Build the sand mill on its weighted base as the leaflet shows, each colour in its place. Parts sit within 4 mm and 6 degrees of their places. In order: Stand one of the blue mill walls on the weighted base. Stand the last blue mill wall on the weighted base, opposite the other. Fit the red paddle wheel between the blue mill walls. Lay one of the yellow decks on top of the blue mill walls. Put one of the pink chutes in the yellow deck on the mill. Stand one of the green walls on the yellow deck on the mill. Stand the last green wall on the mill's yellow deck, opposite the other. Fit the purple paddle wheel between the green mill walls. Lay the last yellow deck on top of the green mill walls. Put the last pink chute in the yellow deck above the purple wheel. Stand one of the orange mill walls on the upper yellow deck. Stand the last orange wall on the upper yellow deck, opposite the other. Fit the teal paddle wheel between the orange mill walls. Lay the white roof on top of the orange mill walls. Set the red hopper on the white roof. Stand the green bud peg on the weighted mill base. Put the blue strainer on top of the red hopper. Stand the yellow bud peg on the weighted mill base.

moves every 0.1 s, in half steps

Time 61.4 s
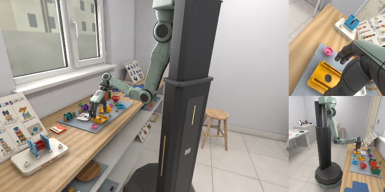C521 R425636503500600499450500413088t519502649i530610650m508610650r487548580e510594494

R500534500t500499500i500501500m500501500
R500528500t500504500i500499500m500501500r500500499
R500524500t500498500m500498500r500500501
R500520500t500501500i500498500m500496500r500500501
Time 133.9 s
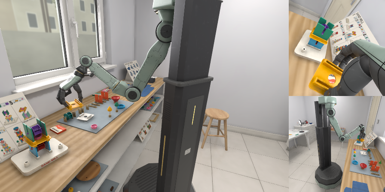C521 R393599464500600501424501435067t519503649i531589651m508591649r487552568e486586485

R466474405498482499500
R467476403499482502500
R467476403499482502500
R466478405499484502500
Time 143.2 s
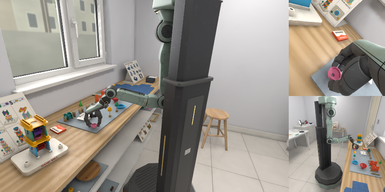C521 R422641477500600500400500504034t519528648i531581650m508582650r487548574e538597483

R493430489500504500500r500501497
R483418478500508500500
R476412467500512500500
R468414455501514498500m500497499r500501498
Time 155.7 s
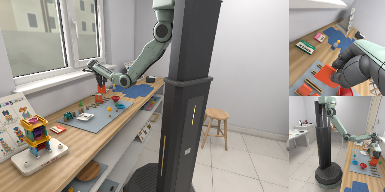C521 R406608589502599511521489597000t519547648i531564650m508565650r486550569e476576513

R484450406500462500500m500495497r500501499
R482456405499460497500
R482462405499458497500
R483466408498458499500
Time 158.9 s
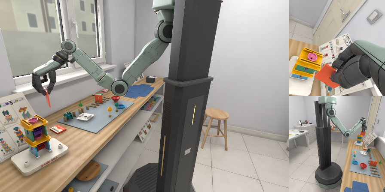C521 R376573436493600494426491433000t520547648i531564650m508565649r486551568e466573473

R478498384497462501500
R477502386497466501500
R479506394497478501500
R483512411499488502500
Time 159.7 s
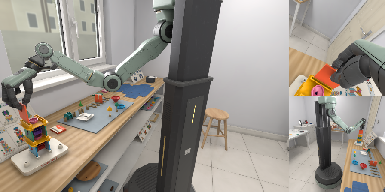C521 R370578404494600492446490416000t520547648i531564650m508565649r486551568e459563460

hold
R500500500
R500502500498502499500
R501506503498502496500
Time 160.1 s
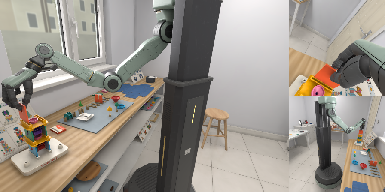C521 R370578404494599491445490417000t520547648i531564650m508565650r486551568e459563460

R501508503
R500508500
R500508500
R502510501
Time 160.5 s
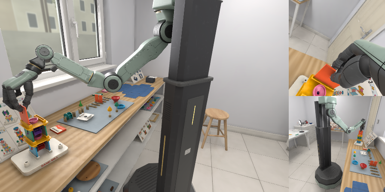C521 R370580404496599491445490417000t520547648i531564650m508565650r486551568e459564460

R502512501
R500514500
R500516500
R500514500
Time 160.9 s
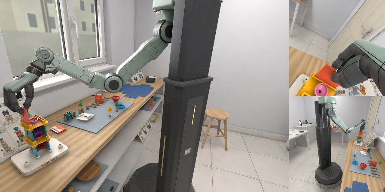C521 R370583404496599491445490417000t520547648i531564650m508565650r486551568e460565461

R500508500
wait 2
R502500501t501507498i499496499m500497499
Rt501500500i500499500m500499500
R500498500t500499500i500501500m500501500
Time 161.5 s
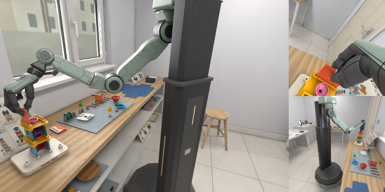C521 R370584404496599491445490417001t520545649i531565650m508565650r486551568e460565461

hold
Rt500500499i500501500m500502500
R502496501t500499500i500502500
R502484501t500495500i500506500m500505500r500500501
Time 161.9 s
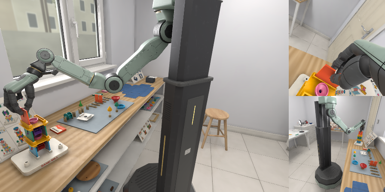C521 R371583404496599491445490417003t519544648i531567650m508567650r486551568e460565461

R500470500t500491500i500509500m500508500r500498505
R499460502i500509500m500508500r500499506
R502460508t500496500i500505500r500499506
R506466529r500499506
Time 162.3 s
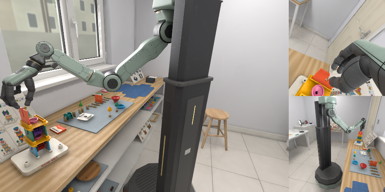C521 R371575406495599491445490417020t519536648i531576650m508576650r486550574e458563461

R509478555r500499505
R513486580502498501500r500499504
R517490596502498504500
R519496605501500505500
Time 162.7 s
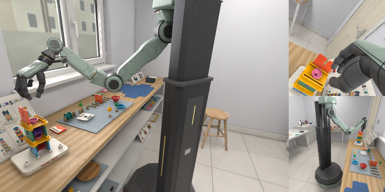C521 R374572424493599491446489417020t519536648i531576650m508576650r487549579e459566468

R519500605501498505500
R519502605503498507500
R517504604503498507500
R517508604505498508500
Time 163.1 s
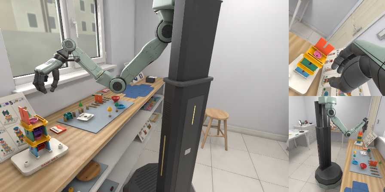C521 R378572447487599493447487416020t519536648i531576650m508576650r487549579e464572480

R519510605505498508500
R520510603505498508500
R520512603505498508500
R517512604505498508500
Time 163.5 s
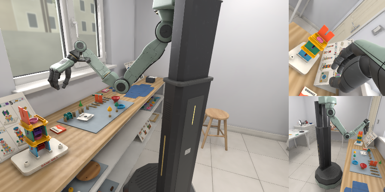C521 R382575470480598495450486415020t519536648i531576650m508576650r487549579e470576490

R517514604506498506500
R518516602506498506500
R518518602506498506500
R518518602506498506500
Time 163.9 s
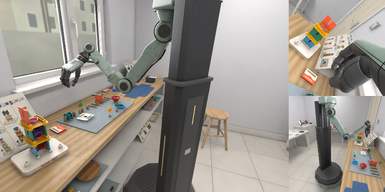C521 R386578493475597499452486414020t519536648i531576650m508576650r487549579e475578500

R518518602506498506500
R518520599508496507500
R518522599508496507500
R518522599506498506500
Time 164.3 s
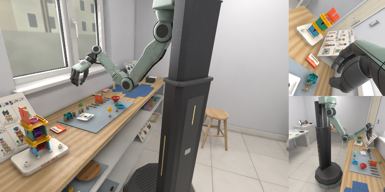C521 R390583515469595502455487412020t519536648i531576650m508576650r487549579e479579509

R518524599506498506500
R518526599506498506500
R518528599506498506500
R518530599507498504500
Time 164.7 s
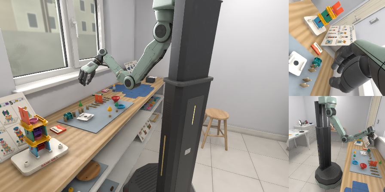C521 R393589537465593505457488410020t519536648i531576650m508576650r487549579e483578518

R517532596507496504500
R517536596505496503500
R517538596505498503500
R516542594505498503500
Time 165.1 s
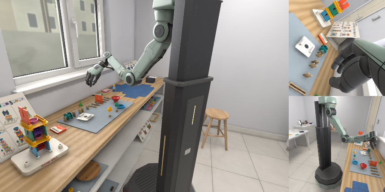C521 R397597559462592507460490409020t519536648i531576650m508576650r487549579e485574527

R516544591505496503500
R515550584503494502500
R514554578503494499500
R510558562501496498500
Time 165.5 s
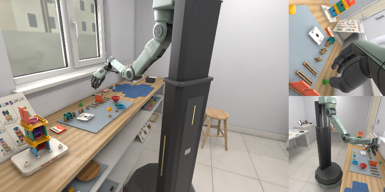C521 R400609577461592506464491407020t519536648i531576650m508576650r487549579e484567538

R507560546501496498500
R507558532501496498500
R504548516
R500534504
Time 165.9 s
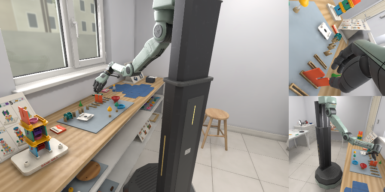C521 R401621583461592504467490406020t519536648i531576650m508576650r487549579e483561544

hold
R500502500
R501500498500500500500
hold
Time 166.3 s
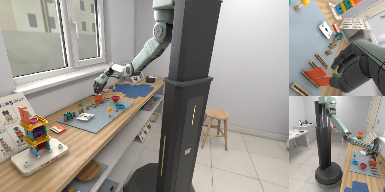C521 R401622583461592505467491406020t519536648i531576650m508576650r487549579e483561544

R500504500t500502500i500497500m500497500
R497514501i500497499m500498499
R497522501t500500501i500498500m500499500
R500524500t500499500i500499500m500499500
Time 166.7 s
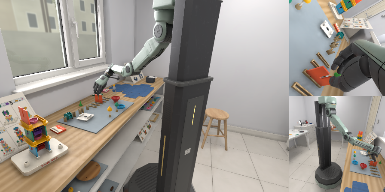C521 R401625583461592504467491406017t519537649i531573650m508574650r487549579e482560545

R500524500t500505498i500497499m500497499r500500499
R500524500t500502500i500499500m500499500r500500501
R500522500i500501500
R500522500r500500501
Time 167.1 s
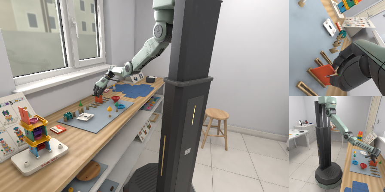C521 R401630583461592504467491406014t519539649i531573650m508573650r487549580e481558546

R500518500i500501500
hold
hold
Rt500502500i500499500m500499500
Rt500506500i500496500m500496500
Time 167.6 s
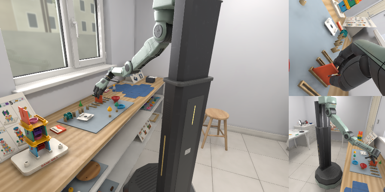C521 R401632583461592505467491406014t519539649i531573650m508573650r487549580e481557546

Ri500495500m500495500
Rt500506500i500495500m500495500
Rt500506500i500495500m500495500
Rt500505500i500495500m500495500
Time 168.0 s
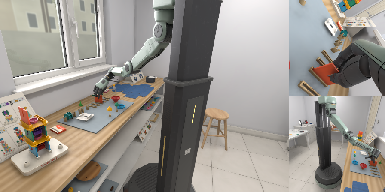C521 R401632583461592505467491406002t519546649i531568650m508567650r487549580e481557546

Rt500501500i500495500m500500499
Rt500506498i499498499m500498499r500500499
Rt501511496i499497498m500496498r500500497
Rt502517494i498495497m499493497r500500496
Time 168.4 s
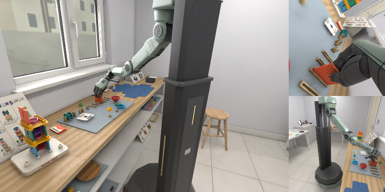C521 R401632583461592505467491406000t519547649i531566650m508566650r487549579e481557546

Ri499493497
R500490500r500500497
R500478500m500493497r500500497
R499462497r500500497
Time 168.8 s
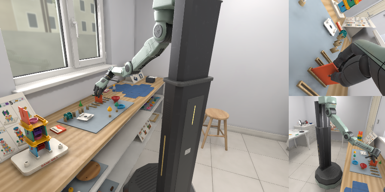C521 R401630583461592505467491406000t519548649i531566650m508566650r487549575e481558546

R500452493r500501497
R496446479r500501497
R495446462498502499500
R494446452r500501497
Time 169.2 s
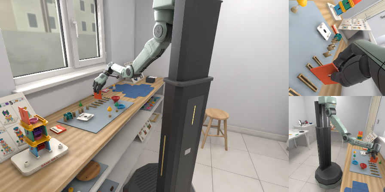C521 R400618578462592505466491406000t520548649i531566650m508566650r487550571e483565540

R492450439
R490452427499502502500
R488456414r500501498
R487458404498502499500
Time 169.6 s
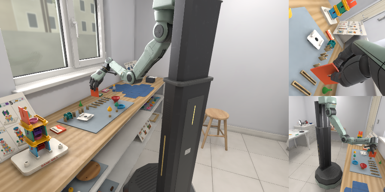C521 R398608563461592506464491407000t520548649i531566650m508566650r487551568e486574530

R486462399498504499500
R484464397
R485468396497502501500
R487470397497504501500
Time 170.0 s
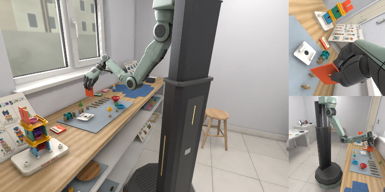C521 R395599540462592507462491408000t520548649i531566650m508566650r486551567e487580518

R487472397
R485472396500504500500
R485474393
R486476394499504502500
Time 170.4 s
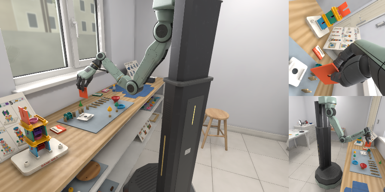C521 R392593517462592508459491409000t520548649i531566650m508566650r486551567e487584507

R487474397497504501500
R488474395497504501500
R486476394
R486478394499504502500
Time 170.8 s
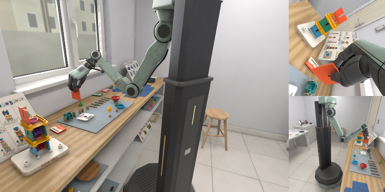C521 R389588493463592509456491411000t520548649i531566650m508566650r486551567e487586497

R485478396
R486478394500504500500
R486478394
R486478394499502502500
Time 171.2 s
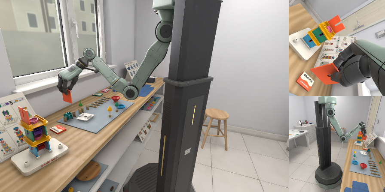C521 R386583470463592511453491412000t520548649i531566650m508566650r486551567e484585487

R486478394497504501500
R488478395
R488480395499502502500
R486480394499502502500
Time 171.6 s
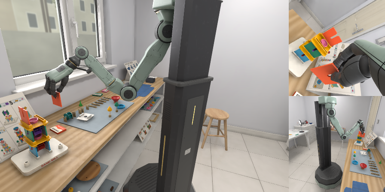C521 R383579446463592511451491414000t520548649i531566650m508566650r486551567e479583477

R486482394499502502500
R486484394499502502500
R488488402500502500500
R491492418
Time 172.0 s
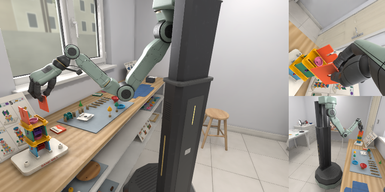C521 R380575423464592512449491415000t520548649i531566650m508566650r486551567e475578465

R493504445499500502500
R496516475
R500516493
R500508500
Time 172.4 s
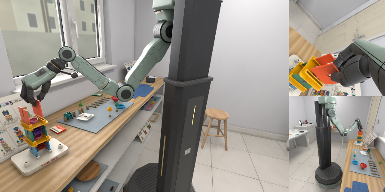C521 R379577415463592512449491415000t520548649i531566650m508566650r486551567e475578462

hold
hold
hold
R502502501501502503500
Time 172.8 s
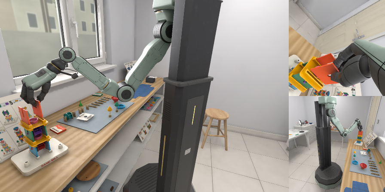C521 R379578415463592512449490415000t520548649i531566650m508566650r486551567e476578462

R503504502
R503506502502502504500
R503504502502504504500
R503506502
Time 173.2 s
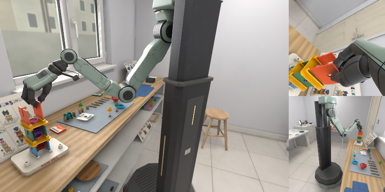C521 R379579416461591514447490416000t520548649i531566650m508566650r486551567e478579462

R501508503
R500510500
R500512500
R500512500
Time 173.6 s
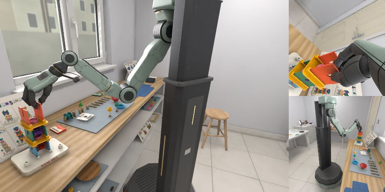C521 R379581416461591514447490416000t520548649i531566650m508566650r486551567e479580462

R500512500
R500514500
R500514500
R500508500
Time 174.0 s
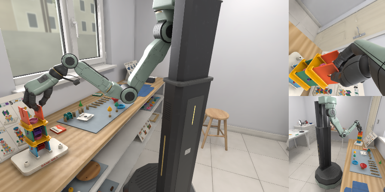C521 R379584416461591514447490416000t520548649i531566650m508566650r486551567e480581463

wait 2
R502500501t501507498i499497499m500496499
R502498501t501500500i500499500m500499500
Rt500499500i500501500m500501500
hold
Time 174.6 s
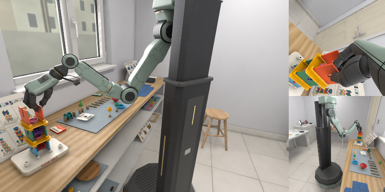C521 R379584416461591514447490416001t520546649i531566650m509567650r486551567e480581463

Rt500500499i500501500m500502500
R498496499t500499500i500502500
R498482499t500495500i500505500m500505500r500500501
R500468500t500490500i500508500m500508500r500498506
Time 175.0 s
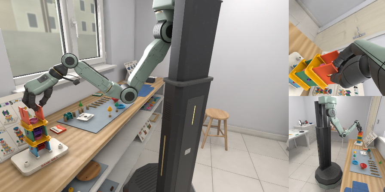C521 R379583416461591514447490416005t520545649i531569650m509569650r486551567e479580462

R501460503t500489500i500511500m500510500
R499458509t500489500i500512500m500511500r500499506
R495466532500504500500t500489500i500512500m500511500r500499506
R490478559499512497500t500489500i500511500m500511500r500499506
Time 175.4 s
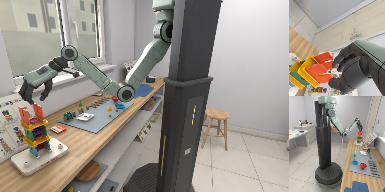C521 R379574419461591515446490416032t520531649i531583650m509583650r487549575e476578462

R488492583499522495500t500488500i500511500m500511500
R484502597499530495500t500488500i499511500m500511500
R485514596497534493500t500489500i499510500m499510500r500500501
R486518590497536493500i500506500m499506500
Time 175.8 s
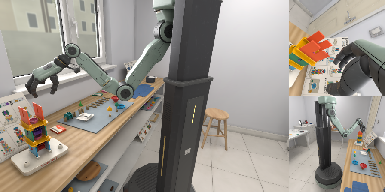C521 R376575439468593520429491430060t519517649i530597650m508596650r487548579e475579469

R488522583499536495500i500502500
R488524579499538495500
R487528576497538493500
R486530573497536493500
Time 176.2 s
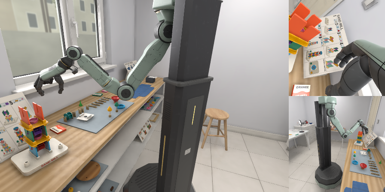C521 R374580457479595524412493453066t519514649i531599650m508599650r487548580e476580473

R486532571496536495500
R488534567496536495500
R489536566496536495500
R488538567495536497500
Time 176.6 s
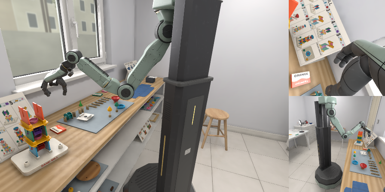C521 R371588473491596525402496479066t519514649i531599650m508599650r487548580e476581477

R491544567495536497500
R491548567495536497500
R489554566494536499500
R490562564494536499500
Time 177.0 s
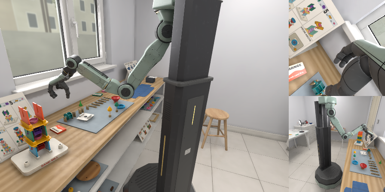C521 R369598488500598521400498507066t519514649i531599650m508599650r487548580e476581481

R492572560496536500500
R491582558495534501500
R492590544495528501500
R496590530497522501500
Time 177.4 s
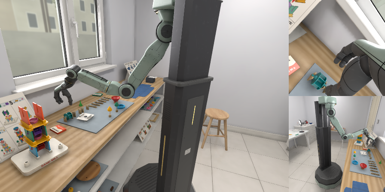C521 R368616500505599515405500532066t519514649i531599650m508599650r487548580e477582484

R499572513499512502500
R501548503
R501522498
R501506498
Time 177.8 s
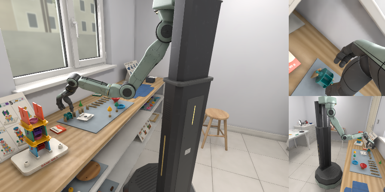C521 R367628502506599514407500537066t519514649i531599650m508599650r487548580e479583484

hold
hold
Rt500499500i500501501m500499499
Rt500494501i498508502m499486495
R500500500t500484501i494515501m499465476
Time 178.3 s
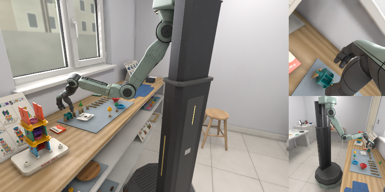C521 R367628501505599515407500537068t519510650i530604651m507590647r487548580e479583484

Rt500478499i491521498m500458455
Rt500480497i493516497m501470452
Ri494511497
Rt500495499i497505499
